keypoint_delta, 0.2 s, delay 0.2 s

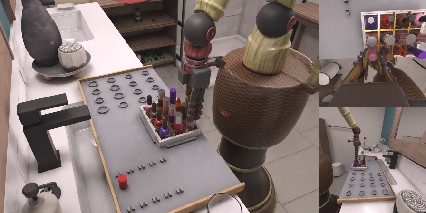R 101 540 641, 0 100 0, -38 0 92, 22. Base. Camera 648, 0 63 78, 100 0 0

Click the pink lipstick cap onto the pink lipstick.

R500502500505499486494499513 B500500500
